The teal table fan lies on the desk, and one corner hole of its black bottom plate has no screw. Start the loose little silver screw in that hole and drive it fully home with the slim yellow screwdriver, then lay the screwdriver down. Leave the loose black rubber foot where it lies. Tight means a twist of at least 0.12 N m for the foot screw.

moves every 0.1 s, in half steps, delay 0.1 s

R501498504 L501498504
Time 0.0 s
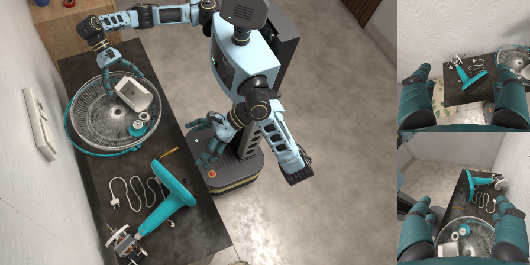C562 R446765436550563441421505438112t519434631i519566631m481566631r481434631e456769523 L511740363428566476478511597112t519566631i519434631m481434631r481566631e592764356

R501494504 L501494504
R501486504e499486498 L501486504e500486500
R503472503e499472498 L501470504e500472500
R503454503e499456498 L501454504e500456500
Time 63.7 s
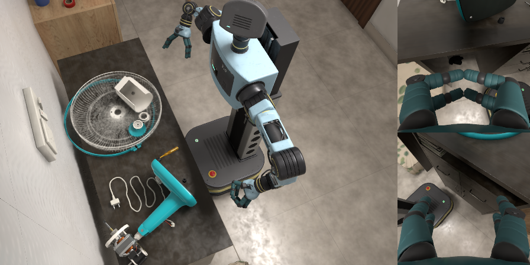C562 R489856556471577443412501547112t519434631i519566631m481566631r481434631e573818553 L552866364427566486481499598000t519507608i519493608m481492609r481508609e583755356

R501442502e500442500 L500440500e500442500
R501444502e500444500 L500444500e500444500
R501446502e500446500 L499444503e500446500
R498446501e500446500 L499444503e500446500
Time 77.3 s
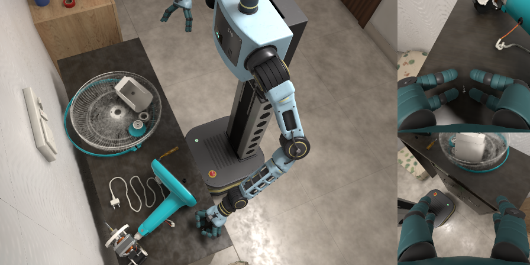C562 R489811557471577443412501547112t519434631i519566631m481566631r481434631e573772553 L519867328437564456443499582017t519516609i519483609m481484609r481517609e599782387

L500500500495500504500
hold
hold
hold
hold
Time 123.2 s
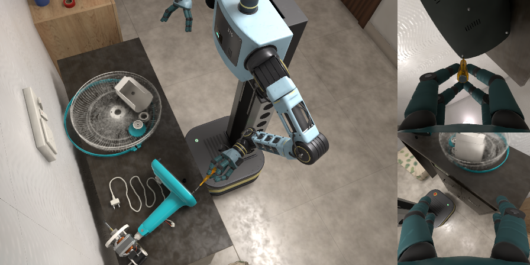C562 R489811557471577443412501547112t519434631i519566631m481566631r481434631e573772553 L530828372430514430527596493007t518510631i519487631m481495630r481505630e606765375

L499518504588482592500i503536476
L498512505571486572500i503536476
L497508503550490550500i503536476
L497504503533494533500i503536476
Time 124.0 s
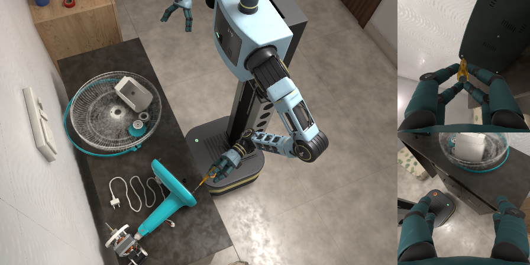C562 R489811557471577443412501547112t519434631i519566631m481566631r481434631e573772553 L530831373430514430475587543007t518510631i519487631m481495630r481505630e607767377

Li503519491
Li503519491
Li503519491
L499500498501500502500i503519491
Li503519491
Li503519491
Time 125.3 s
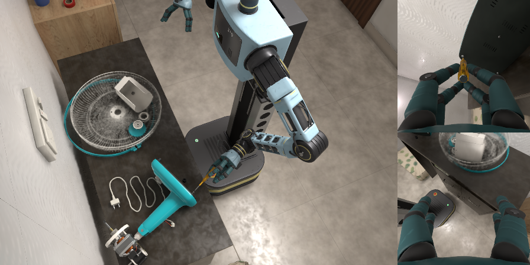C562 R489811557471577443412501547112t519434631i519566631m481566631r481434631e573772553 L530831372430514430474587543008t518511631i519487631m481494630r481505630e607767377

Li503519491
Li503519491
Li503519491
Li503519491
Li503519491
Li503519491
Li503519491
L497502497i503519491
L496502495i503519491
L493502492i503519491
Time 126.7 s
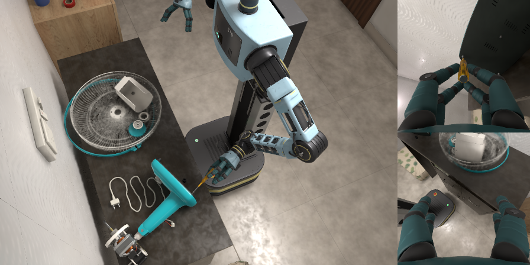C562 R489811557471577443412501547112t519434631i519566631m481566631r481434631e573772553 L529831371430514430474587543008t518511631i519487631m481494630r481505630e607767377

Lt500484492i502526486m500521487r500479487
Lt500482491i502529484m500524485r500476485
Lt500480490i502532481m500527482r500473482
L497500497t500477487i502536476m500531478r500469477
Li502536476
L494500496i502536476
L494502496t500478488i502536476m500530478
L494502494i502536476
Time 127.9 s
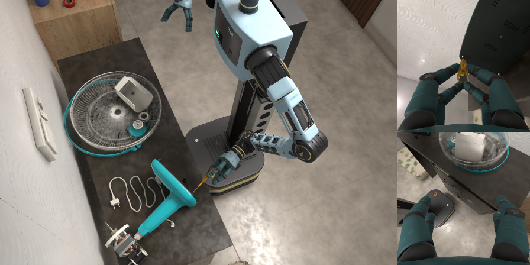C562 R489811557471577443412501547112t519434631i519566631m481566631r481434631e573772553 L529831371430514430474587543007t518510631i519487631m481495630r481505630e607767377

Li502536476
Li502536476
Li502536476
L497502497i502536476
L496502495i502536476
Li502536476
L494502496i502536476
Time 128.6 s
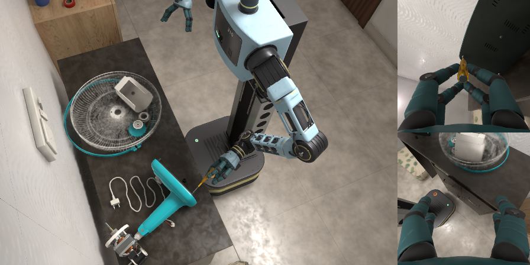C562 R489811557471577443412501547112t519434631i519566631m481566631r481434631e573772553 L529831371430514430474587543007t518510631i519487631m481495630r481505630e607767377

Li502536476
Lt500478488i502536476
Li502536476
Li502536476
L495500493492502490500i502536476
L497498492475504473500i502536476
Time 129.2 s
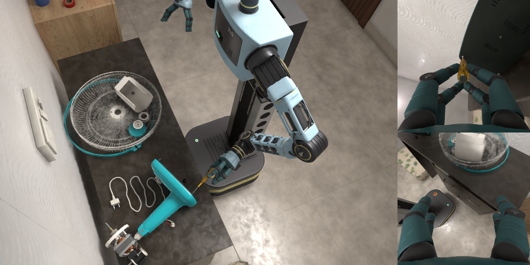C562 R489811557471577443412501547112t519434631i519566631m481566631r481434631e573772553 L529831371430514430475587542007t518510631i519488631m481495630r481505630e607767377

L499494490452510449500i502536476
L497488491427514422500i502536476
L495486491408518403500i502536476
L491484493398520392500i502536476
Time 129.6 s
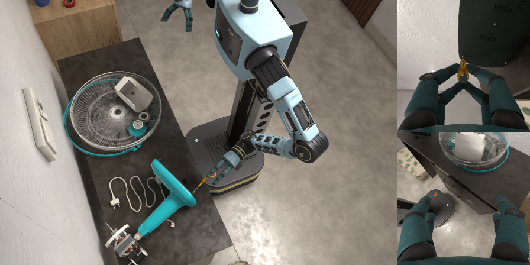C562 R489811557471577443412501547112t519434631i519566631m481566631r481434631e573772553 L529830370430514430510599510007t519510631i519488631m481495630r481505630e607765375

L490484495394522389500i502536476
L489484498392522390500i502536476
L487486498392522388500i502536476
L484488502392522388500i502536476
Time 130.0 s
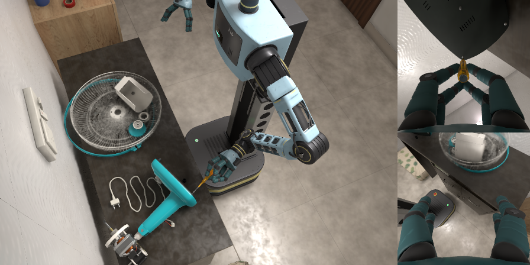C562 R489811557471577443412501547112t519434631i519566631m481566631r481434631e573772553 L528827371430514430560565453007t519510631i519488631m481495630r481505630e606764374

L482490504392522388500i502536476e486502490
L481494507392522390500i502536476
L481498507392522390500i502536476
L481502507392522390500i502536476
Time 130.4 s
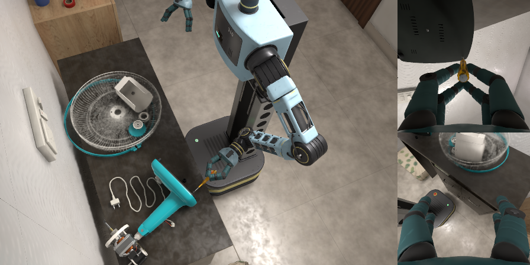C562 R489811557471577443412501547112t519434631i519566631m481566631r481434631e573772553 L526826372430515430570496429007t519510631i519488631m481495630r481505630e604764373

L481506507392522388500i502536476
L483510506392522388500i502536476
L487512505392524388500i502536476
L489514504392524388500i502536476
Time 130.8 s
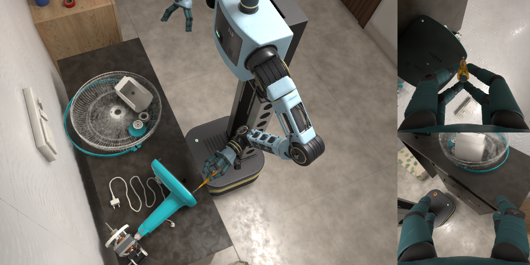C562 R489811557471577443412501547112t519434631i519566631m481566631r481434631e573772553 L524827374430515430529416453007t519510631i519488631m481495630r481505630e603767373

L492518501392524388500i502536476
L493518498392524388500i503536476
L497520497392524390500i503536476
L500518494392524390500i503536476e484508497
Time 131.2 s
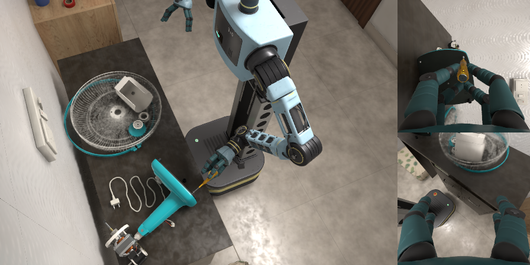C562 R489811557471577443412501547112t519434631i519566631m481566631r481434631e573772553 L524829375430515430469406511007t519510631i519488631m481495630r481505630e601769374

L501518491392524390500i503536476
L504516488392524388500i503536476
L504514488392522388500i503536476
L507510485392522388500i503536476
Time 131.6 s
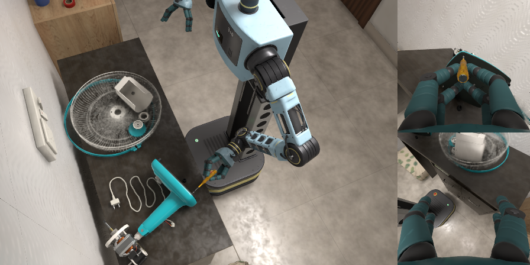C562 R489811557471577443412501547112t519434631i519566631m481566631r481434631e573772553 L525832374430514430431461561007t519510631i519488631m481495630r481505630e599769373

L505506483401520397500i503536476
L505502483418518413500i503536476
L502500487442514438500i503536476
L499502490466508463500i503536476
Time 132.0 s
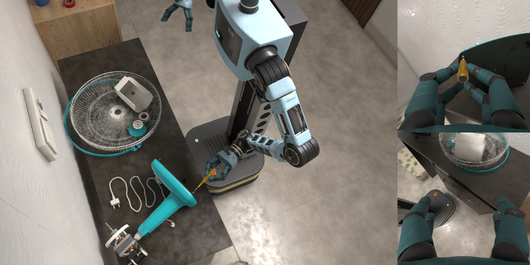C562 R489811557471577443412501547112t519434631i519566631m481566631r481434631e573772553 L527832372430514430435529570007t519510631i519488631m481495630r481505630e599768372

Li503536476
Li503536476
Lt499478488i503536476
Li503536476
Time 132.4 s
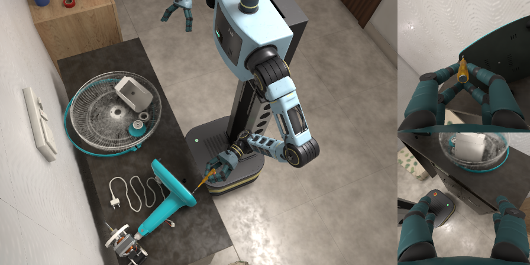C562 R489811557471577443412501547112t519434631i519566631m481566631r481434631e573772553 L527833372430514430439539569007t519510631i519488631m481495630r481505630e599768372

L494500496502500499500i503536476
L495500498512498509500i503536476
L496500501519496519500i504536476
L500498506519496519500i504536476
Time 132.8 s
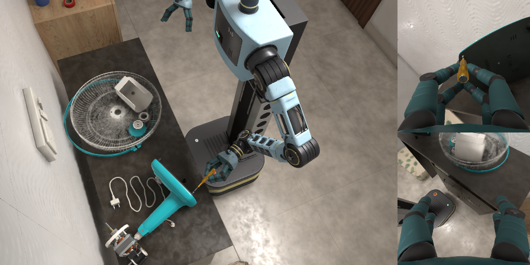C562 R489811557471577443412501547112t519434631i519566631m481566631r481434631e573772553 L527832372430514430438535570007t519510631i519488631m481495630r481505630e599768372

L504498511516496515500i504536476
L505498513520496520500i504536476
L500500513534492537500t500483492i504529482m500524485r500476484
L495498510558488560500t500489496i504521489m500515492r500484491
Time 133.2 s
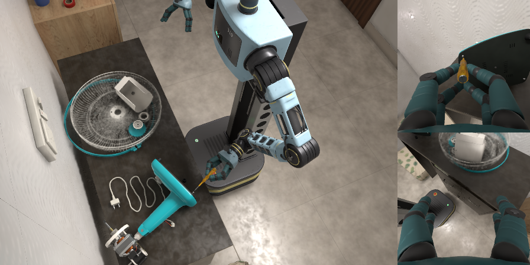C562 R489811557471577443412501547112t519434631i519566631m481566631r481434631e573772553 L528832374430514430432516571007t518510631i519487631m481495630r481505630e600769373

L491498510578484582500i504521489
L489494510594482596500t500486494i504524487m500519489r500481489
L489492510599480603500t500483492i504527484m500522486r500478486
L488486508601478604500t500481491i504530482m500525484r500475484e501500502
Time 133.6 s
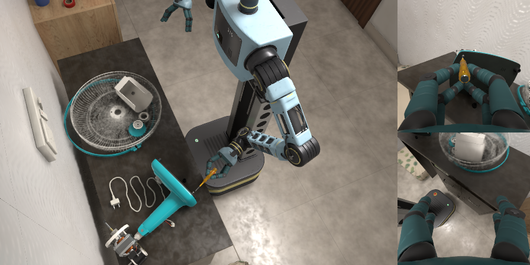C562 R489811557471577443412501547112t519434631i519566631m481566631r481434631e573772553 L526832376430514430434451557008t518511631i519488631m481495630r481505630e601769374

L489484506601478604500t500479489i504533479m500528481r500472480
L491482503601478604500t500477487i504535476m500530478r500469477
L496484499599480605500i504535476
L497482499599478605500i504535476r500470478
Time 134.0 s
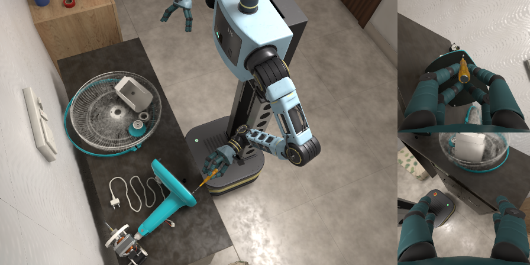C562 R489811557471577443412501547112t519434631i519566631m481566631r481434631e573772553 L525829376430514430474404506007t518511631i519488631m481495630r481505630e601769374

L502482495601480604500i504535476
L502482493601478604500i504535476
L506486492601480604500i503535476
L507488489601478604500i503535476
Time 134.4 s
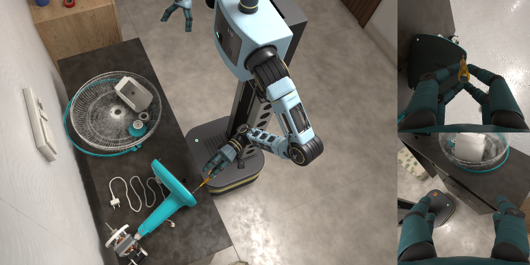C562 R489811557471577443412501547112t519434631i519566631m481566631r481434631e573772553 L525826375430514430531418452007t518511631i519488631m481495630r481505630e603767374

L509490488601478604500i503535476
L510492488601478604500i503535476
L513498489600478607500i503535476e506488494
L513502489600478607500i503535476
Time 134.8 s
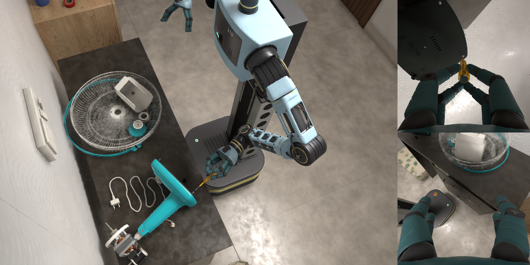C562 R489811557471577443412501547112t519434631i519566631m481566631r481434631e573772553 L527825374430515430566474429007t518511631i519488631m481495630r481505630e604765373

L513506489599478605500i503535476
L513508489601480604500i503535476
L511510490601480604500i503535476
L510514492602480606500i503535476
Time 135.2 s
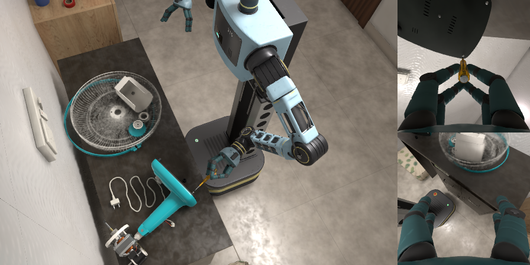C562 R489811557471577443412501547112t519434631i519566631m481566631r481434631e573772553 L529826372430514430562560450007t518511631i519488631m481495630r481505630e605763373

L506516498601478604500i503535476
L504518501601478604500i503535476
L501520504599480603500i503535476
L501516502585482589500i503535476
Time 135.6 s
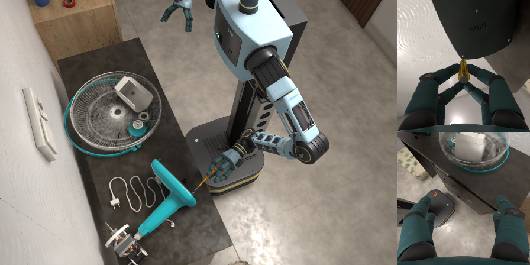C562 R489811557471577443412501547112t519434631i519566631m481566631r481434631e573772553 L530829371430514430517599503007t518511631i519488631m481495630r481505630e607765375

L499512503568486571500i503535476
L497506503549490548500i503535476
L499504503533494533500i503535476
L498502501i503535476
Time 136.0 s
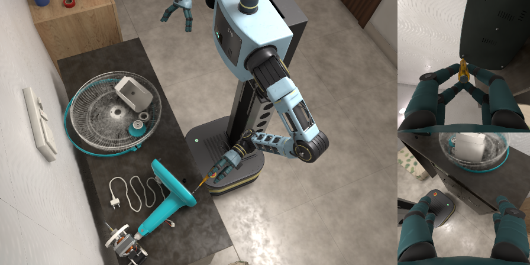C562 R489811557471577443412501547112t519434631i519566631m481566631r481434631e573772553 L530830372430515430483592536007t518511631i519488631m481495630r481505630e607766377

Lt500480490i503533480m500527482r500472481
Lt500485494i503525487m500520489r500480488
Lt500490496i504519491m500514493r500486493
Li504519491
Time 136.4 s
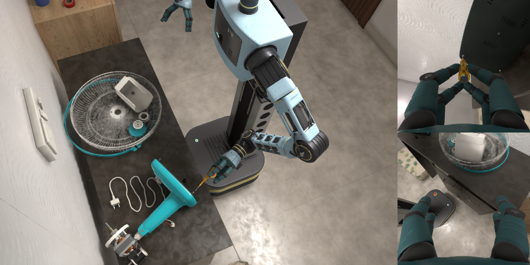C562 R489811557471577443412501547112t519434631i519566631m481566631r481434631e573772553 L530831372430514430480590539008t518511631i519488631m481494630r481505630e608766377

Li504519491
L500500500501500502500i504519491
Lt500488495i504519491
Li503519491
Li503519491
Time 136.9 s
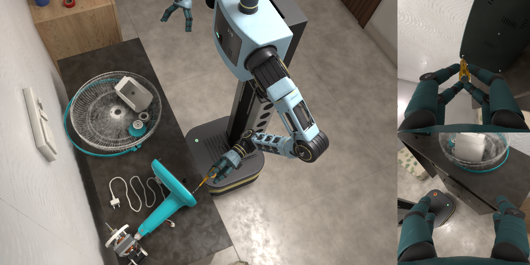C562 R489811557471577443412501547112t519434631i519566631m481566631r481434631e573772553 L530831372430514430479590539008t518512631i519488631m481494630r481505630e608766377

L498502501i503519491
L496502499i503519491
L493504498i503519491
L492504496i503519491
L495504498i503519491
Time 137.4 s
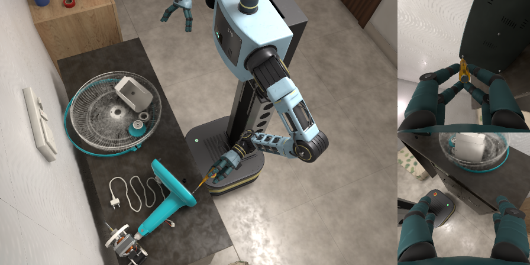C562 R489811557471577443412501547112t519434631i519566631m481566631r481434631e573772553 L529831372430514430479590539008t518512631i519488631m481494630r481505630e607767377

Li503518491
L497502499i503518491
Li503518491
Li503519491
Li503519491
Li503519491
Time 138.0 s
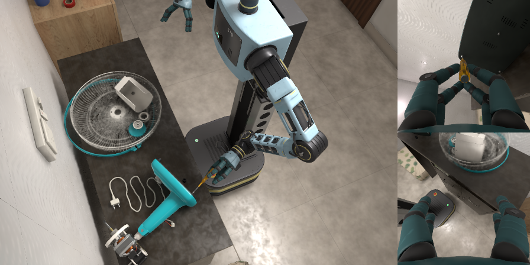C562 R489811557471577443412501547112t519434631i519566631m481566631r481434631e573772553 L529832371430514430479590539008t518511631i519488631m481494630r481505630e607767377

Li503518491
Li503518491
L497500497i503518491
L496502495i503518491
L493502492i503518491
L492502490t501487495i503520491m500516492r500484491e491500493
Lt501485493i502523488m500519489r500481488
Lt500483492i502527486m500522486r500477486
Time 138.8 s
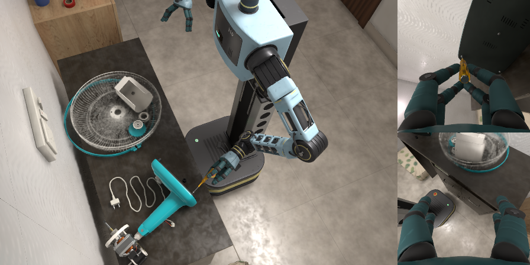C562 R489811557471576443412501547112t519434631i519566631m481566631r481434631e573772553 L529832371429514430479590539008t518511631i519488630m481494630r481505630e606767377

Lt500480490i502529483m500525483r500475483
Lt500479489i502532480m500528481r500472481
Lt500477487i502535477m500530478r500470477
Li502535477
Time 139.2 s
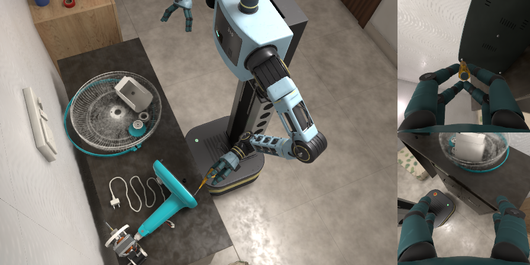C562 R489811557471577443412501547112t519434631i519566631m481566631r481434631e573772553 L528832370430514430479590539007t518511631i519488630m481495630r481505630e606767376

Li502535478r500470478
L494500496489502487500i502535477
L494500496472504470500i502535477
L495498493446510443500i502535477
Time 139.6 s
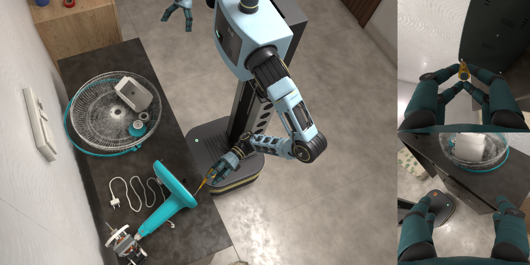C562 R489811557471577443412501547112t519434631i519566631m481566631r481434631e573772553 L528832370430514430485593534007t518511631i519488630m481495630r481504630e606767376

L499496492422516420500i502535477
L499494490405520400500t500477488i502535477
L499494490398522392500i502535477
L497492492394522389500i502535477
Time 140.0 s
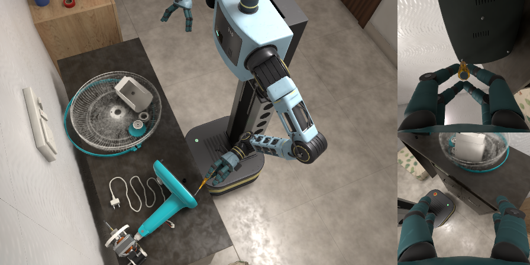C562 R489811557471577443412501547112t519434631i519566631m481566631r481434631e573772553 L528831369430514430531594487007t518510631i519488630m481495630r481504630e605766375

L496492495392522388500i502535477
L495492498392522388500i502535477
L493492498392522388500i502535477
L494494500392522390500i502535477e487496488
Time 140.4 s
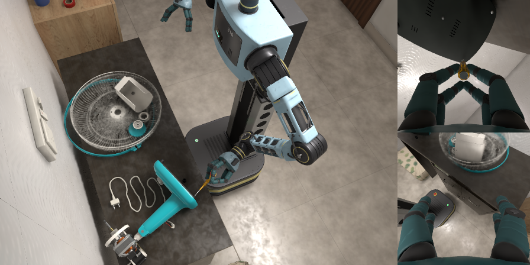C562 R489811557471577443412501547112t519434631i519566631m481566631r481434631e573772553 L528830369430514430569537438007t518511631i519488630m481495630r481504630e605765374

L492494501392522390500i502535477
L490496501392522388500i502535477
L490496501392522388500i502535477
L489498504392522388500i502535477
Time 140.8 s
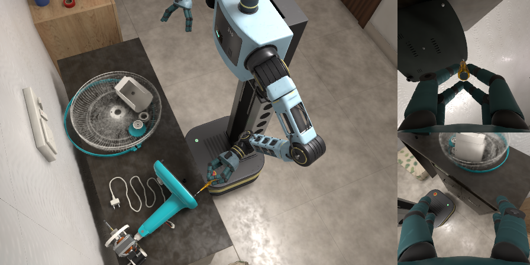C562 R489811557471577443412501547112t519434631i519566631m481566631r481434631e573772553 L528829370430514430558454433007t518511631i519488630m481495630r481504630e603765372

L489500504392522390500i502535477
L491502503392522390500i502535477
L491504503392522390500i502535477
L492506503392522390500i502535477
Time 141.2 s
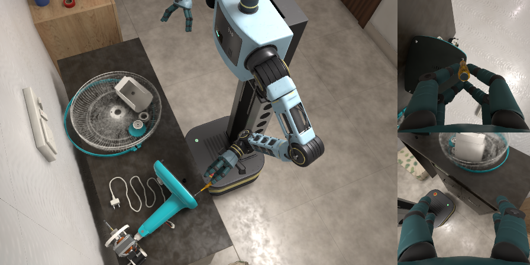C562 R489811557471577443412501547112t519434631i519566631m481566631r481434631e573772553 L527829371430514430506404474007t518511631i519488630m481495630r481504630e602766372

L492508501392522388500i502535477
L494508500392522388500i502535477
L494510500392522388500i502535477
L497508499394524389500i502535477
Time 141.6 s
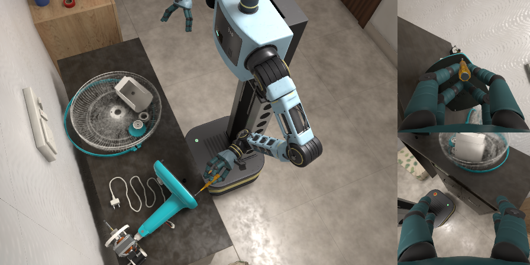C562 R489811557471577443412501547112t519434631i519566631m481566631r481434631e573772553 L526830371430514430450421534007t519511631i519488630m481495630r481504630e601767372

L499508496394524389500i502535477
L499508496394524389500i502535477e486500490
L500508494392524390500i502535478
L501506496405520400500i502535478
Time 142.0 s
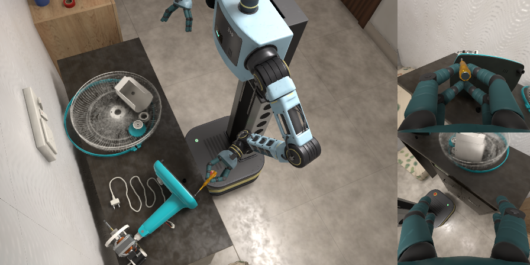C562 R489811557471577443412501547112t519434631i519566631m481566631r481434631e573772553 L526831371430514430429493570007t519511631i519488630m481495630r481504630e599767371

L502504493422518418500i502535478
L499504496446512445500i502535478
L499502496470508468500i502535478
Li502535478
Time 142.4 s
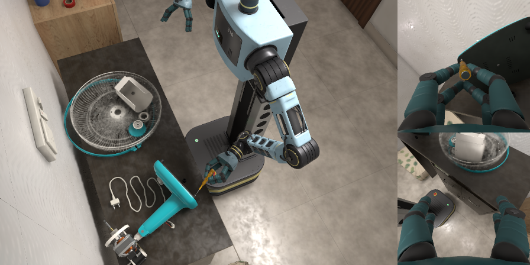C562 R489811557471577443412501547112t519434631i519566631m481566631r481434631e573772553 L527832371430514430441543568007t519511631i519488630m481495630r481504630e598767371

Li502535478
Li502535478
Li502535478
L497502499503500503500i502535478
L498500501513498512500i502535478
